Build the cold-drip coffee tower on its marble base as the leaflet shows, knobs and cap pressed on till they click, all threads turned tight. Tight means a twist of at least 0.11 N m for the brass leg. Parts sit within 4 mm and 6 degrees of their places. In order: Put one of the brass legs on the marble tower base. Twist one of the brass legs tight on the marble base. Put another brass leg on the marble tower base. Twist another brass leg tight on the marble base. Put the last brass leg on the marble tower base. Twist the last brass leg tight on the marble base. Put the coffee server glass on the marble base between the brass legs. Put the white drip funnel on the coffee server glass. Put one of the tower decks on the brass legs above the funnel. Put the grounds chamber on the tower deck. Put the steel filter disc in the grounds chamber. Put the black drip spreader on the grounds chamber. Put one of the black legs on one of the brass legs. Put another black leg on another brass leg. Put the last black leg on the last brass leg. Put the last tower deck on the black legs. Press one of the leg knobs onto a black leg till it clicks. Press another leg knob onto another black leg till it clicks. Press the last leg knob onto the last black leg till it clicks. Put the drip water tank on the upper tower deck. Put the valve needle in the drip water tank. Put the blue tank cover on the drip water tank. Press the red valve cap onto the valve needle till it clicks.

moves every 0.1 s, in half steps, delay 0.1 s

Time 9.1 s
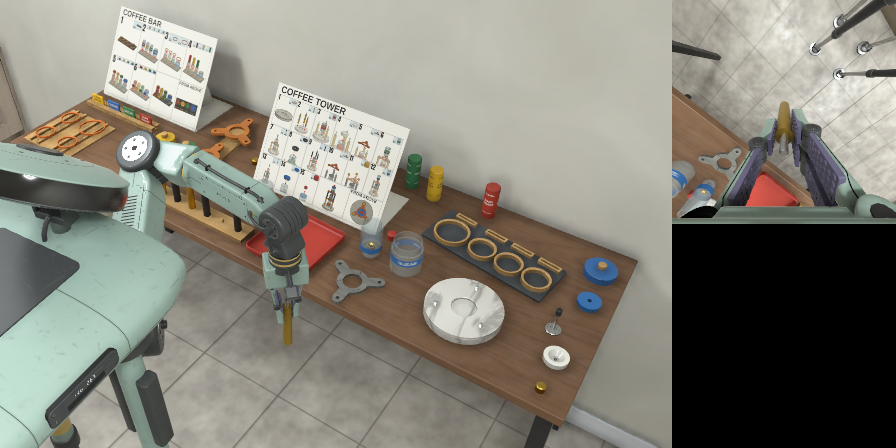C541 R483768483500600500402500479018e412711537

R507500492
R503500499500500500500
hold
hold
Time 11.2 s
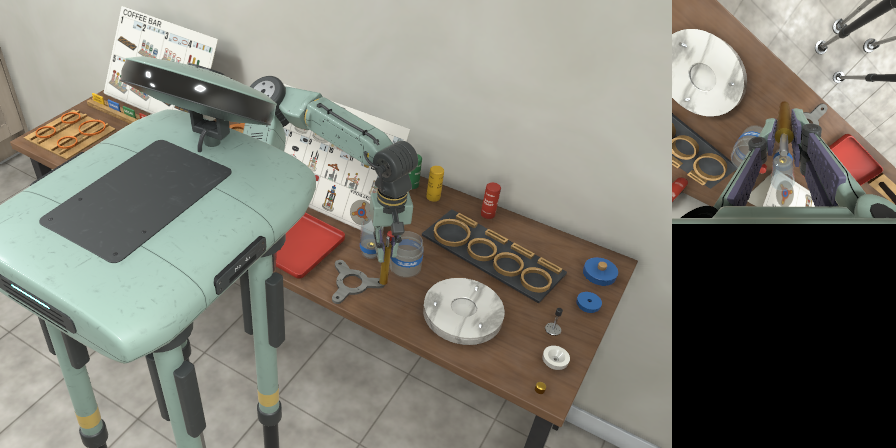C541 R538768533500600500401500488018e471711594

B525497496
B516498498
hold
hold
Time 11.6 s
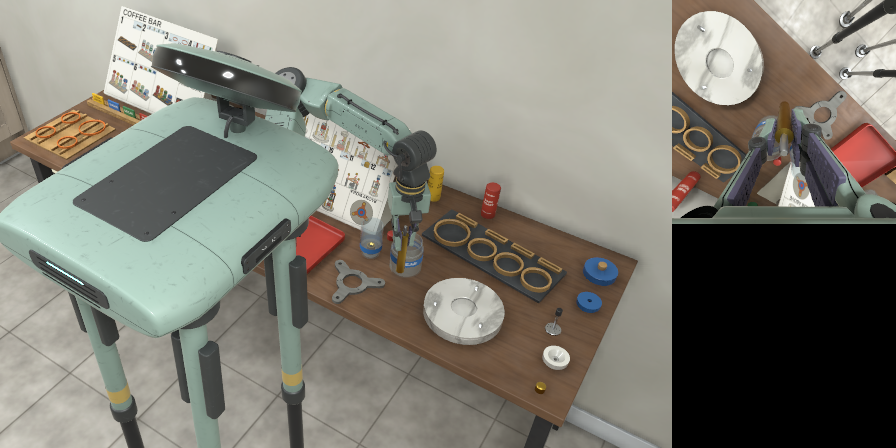C541 R547768542500600500401500489018e481711603

hold
hold
hold
hold
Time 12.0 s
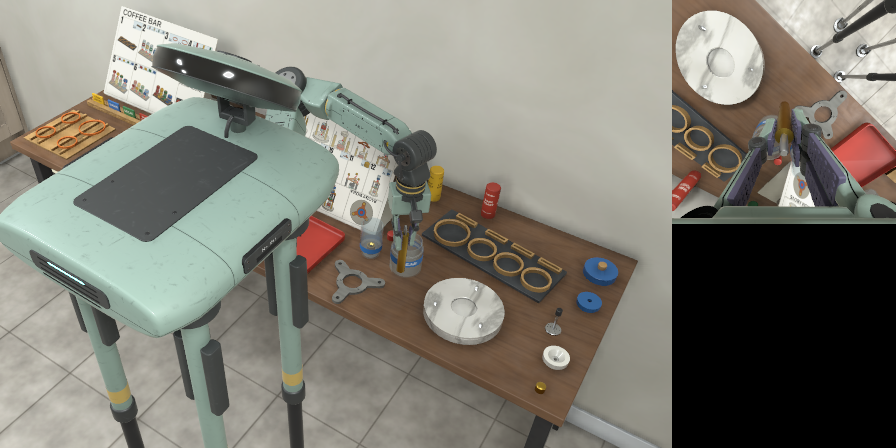C541 R546768541500600500401500489018e480711603

hold
R508500494
R520500485
R537500472e562516498
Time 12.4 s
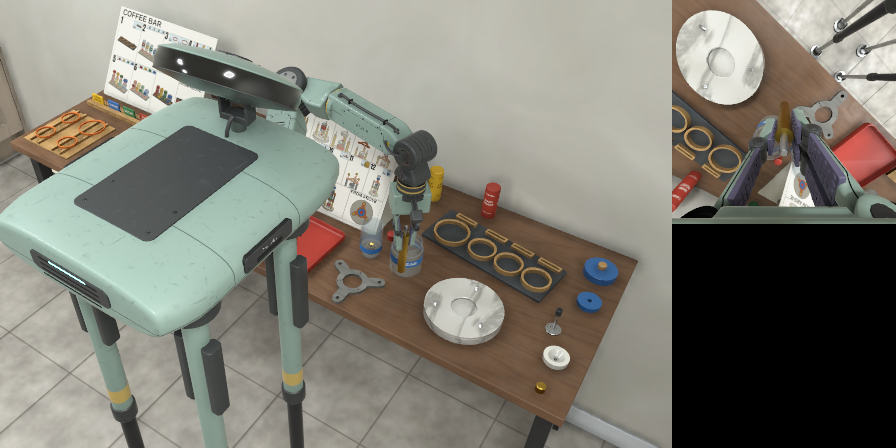C541 R547768541500600500401500489018e481711603

R551502460e585522493
R561506451
R563508450
R552514458
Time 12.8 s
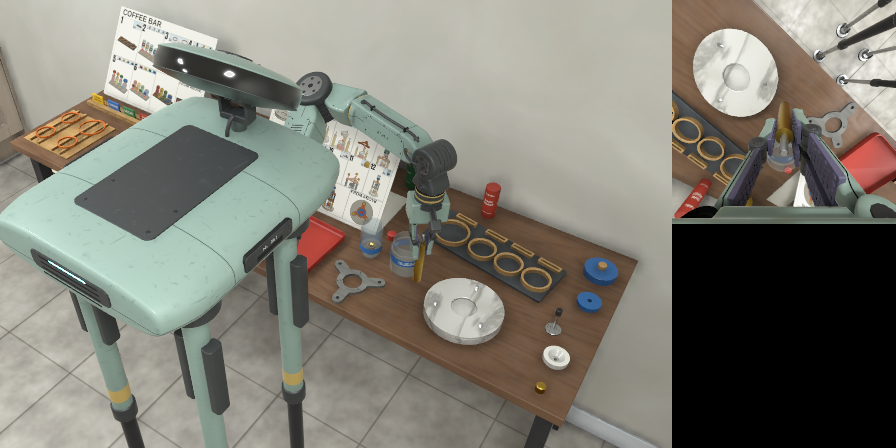C541 R559769532499600500401499489018e502712599

R540520469
R523520482
R509516492
R503510499
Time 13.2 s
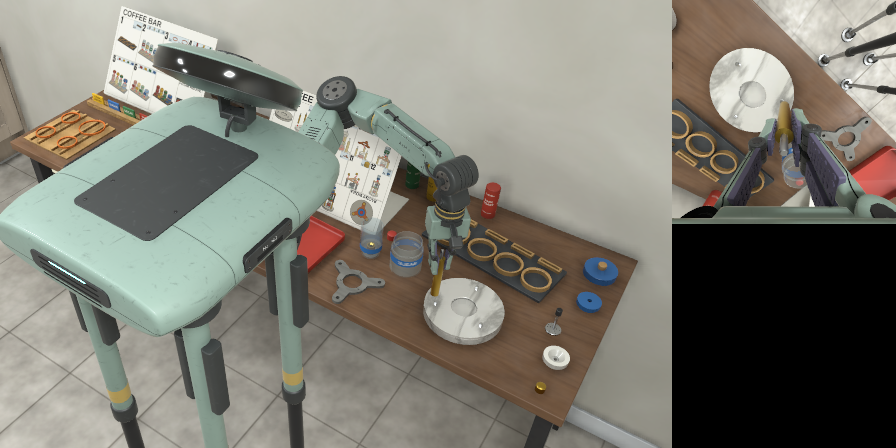C541 R566773526499600500401499489018e509713596

R500508500
hold
hold
hold
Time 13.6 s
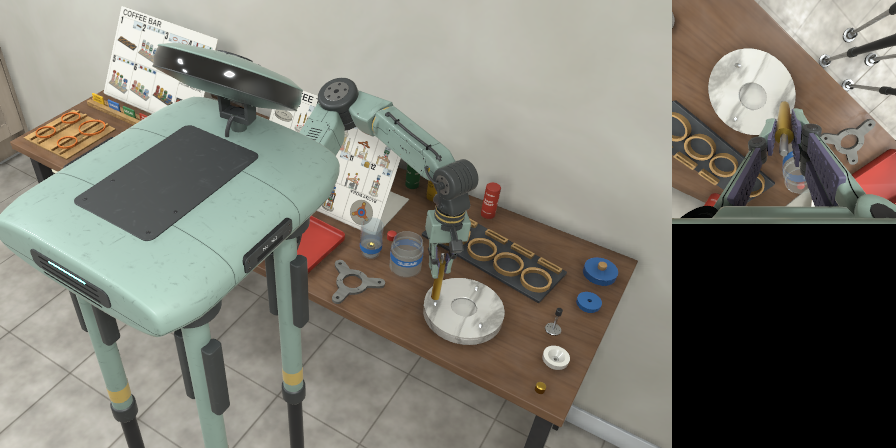C541 R566775526500600500401500489018e509714596

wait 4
R502500501
R504502499
R504504499
R504504499
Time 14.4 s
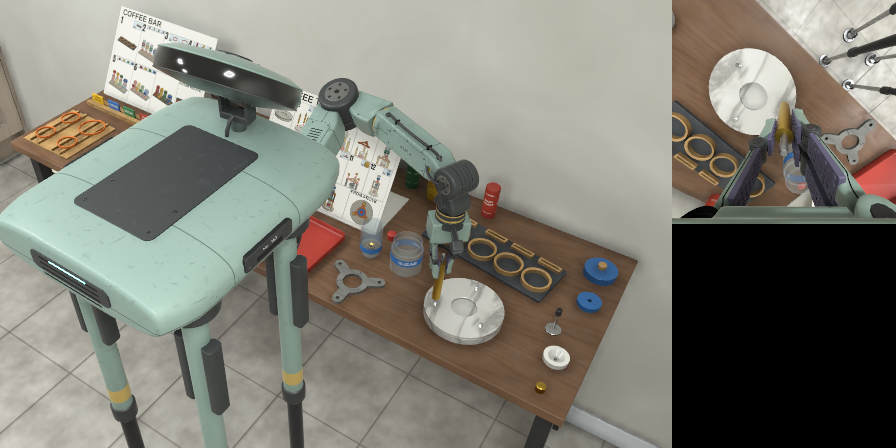C541 R567775526500600500401500489018e510714596

R504504501
R502504501
R500506500
R500506500
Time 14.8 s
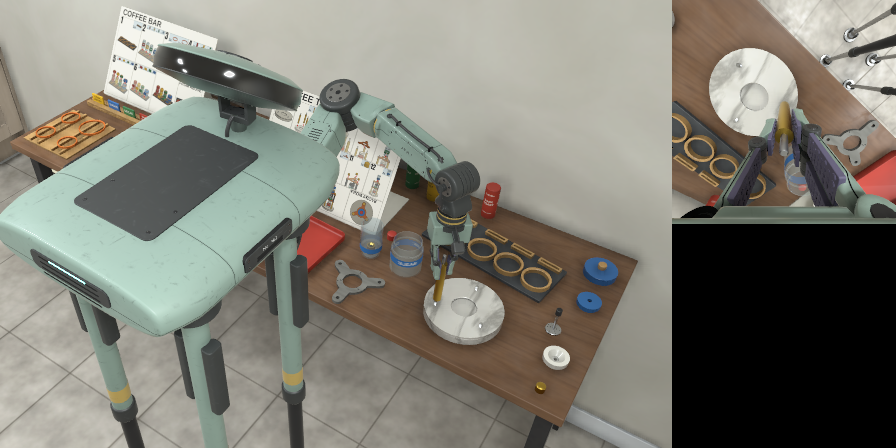C541 R567776526500600500401500489018e510714596

R500506500
R500506500
R500506500
R500504500
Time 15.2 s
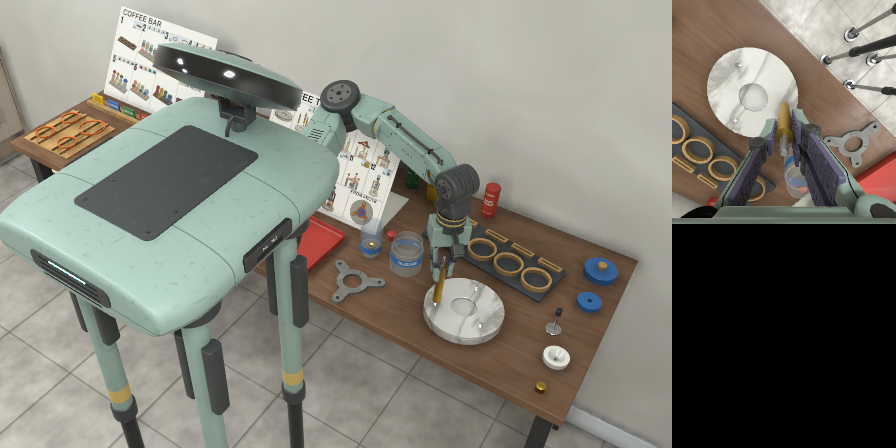C541 R567778526500600500401500489018e510715596

R500504500
R500506500
R500506500
R500506500
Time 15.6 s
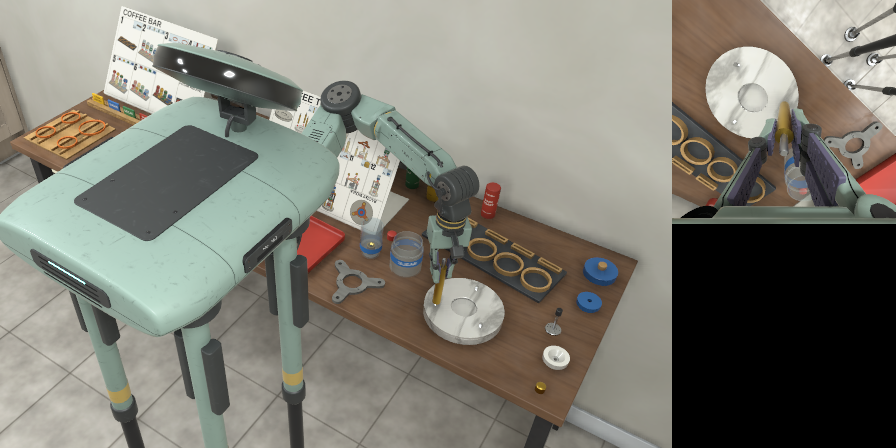C541 R567779526500600500401500489018e511716596

R500506500
R500506500
hold
R500498500500500500500
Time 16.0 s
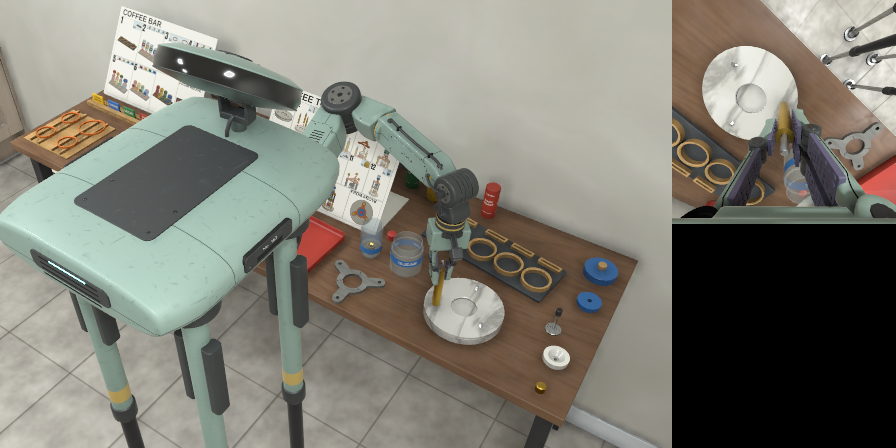C541 R567780526499600500401499489018e511716596

hold
hold
R502498501
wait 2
R502500501501546498500
R502500501501594498500
R502500501500614500500e513538506
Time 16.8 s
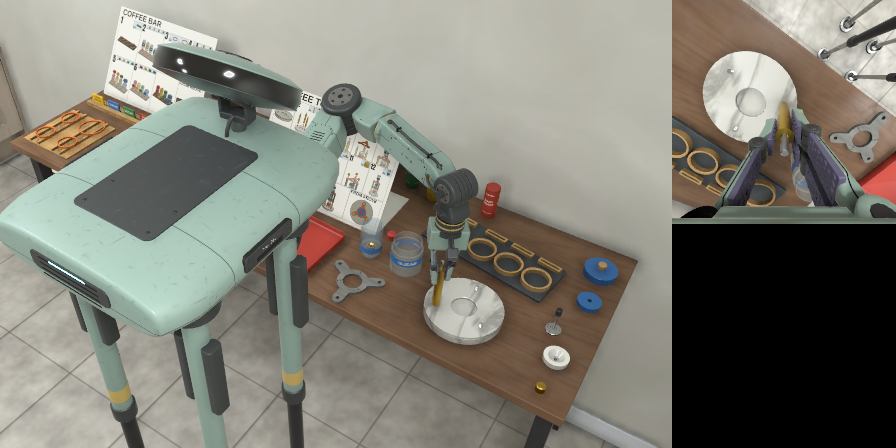C541 R567780526500600500402500522018e512720597

R502500501500614500500
R502500501501614498500
R502500501501614498500e509536503
R502500501501616498500
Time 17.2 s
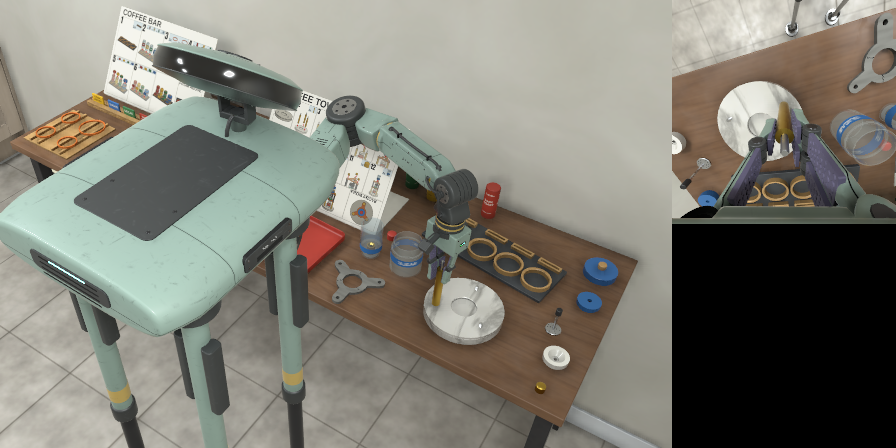C541 R567780526500600500451500587018e514728598

R502500501500616500500e508530503
R502500501500614500500
R502500501501612498500e506526500
R501500503501612498500e496494501
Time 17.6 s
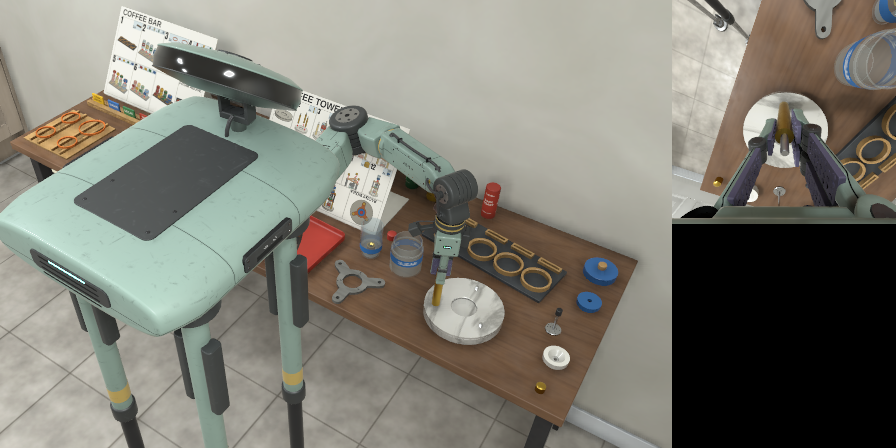C541 R567780526500600500533500594018e516734598

R501500503501616498500e493490502
R501500503501616498500
R501500503503616499500e500502500
R504500501503614499500e498488499
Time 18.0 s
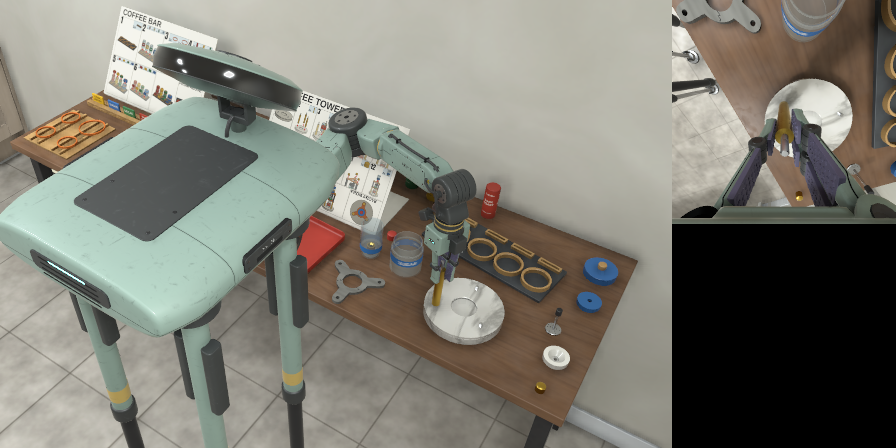C541 R567780526501600500589499546018e515735599

R503500503501612498500
R503500503501616498500e502516501
R504500501501614498500e496488501
R504500501501612498500e498492499
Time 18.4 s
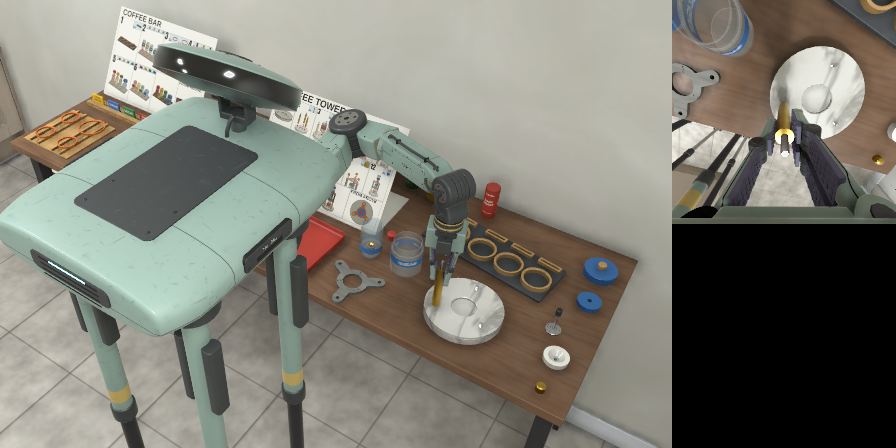C541 R567781526501600499589499455018e515735599

R504500501501614498500e502510501
R504500501501616498500e498492499
R504500501501614498500e495490503
R504500501501616498500
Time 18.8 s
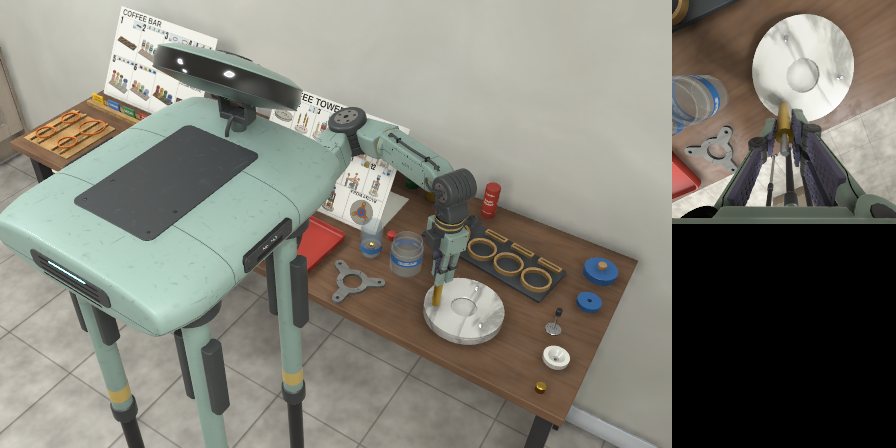C541 R567781526500600499536499407018e515734599

R504500501501616498500e500498500
R504500501501614498500e498490499
R504500501501604498500e499504502
R504500501501568498500
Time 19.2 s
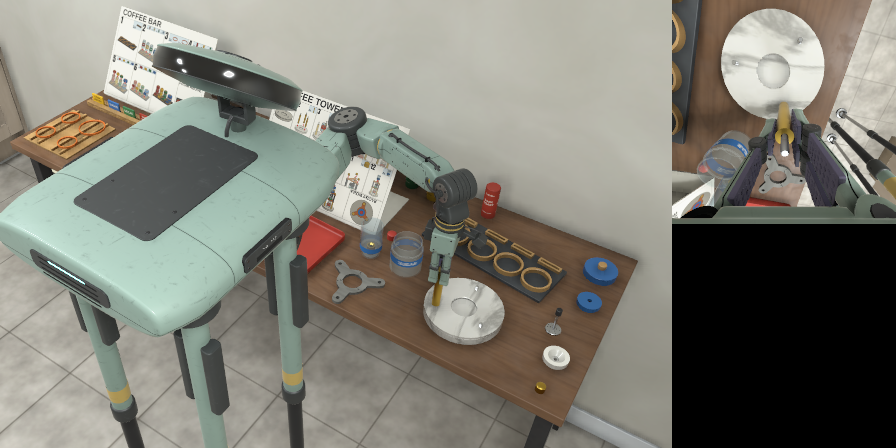C541 R567781526500600499455499411018e515734599

hold
hold
hold
R500500500500500500500
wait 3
R502500501501450498510
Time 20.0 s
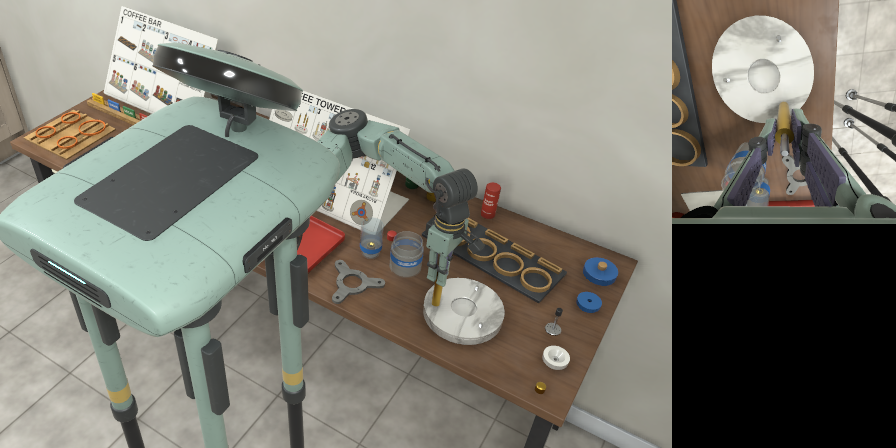C541 R567781526500600499437499422018e516736599

R502500501501400498506e492470499
R502500501500382500500
R500500500500382500500e492466497
R500502500500382500500e491462497
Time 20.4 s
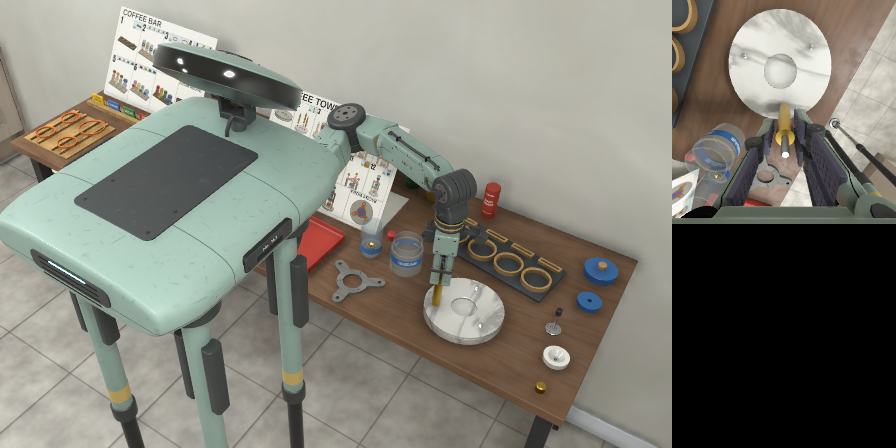C541 R567781526501600500491500400024e514731599

R500500500500380500500
R500500500500382500500e489460496
R500500500498380499500
R500498500498382499500e487460494
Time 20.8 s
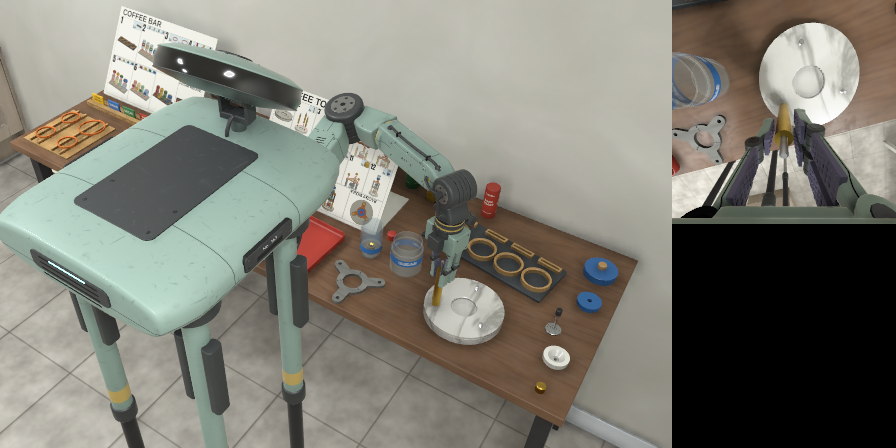C541 R567781526501600500579500438024e512721598

R500500500497380501500
R500500500500382500500e499492497
R500500500500380500500
R500500500498378499500e502506501
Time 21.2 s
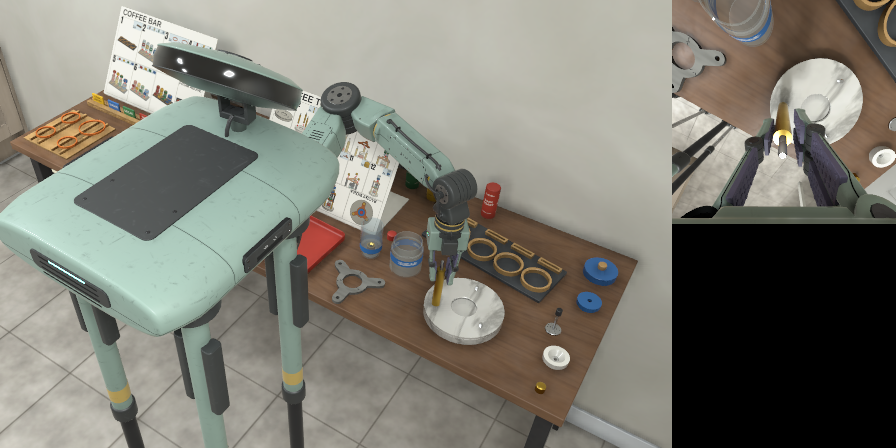C541 R567781526501600500597499523024e511717597

R500500500498380499500
R500500500499382502500e502502501
R500500500499380502500e501498498
R501500498500378500500e504510501
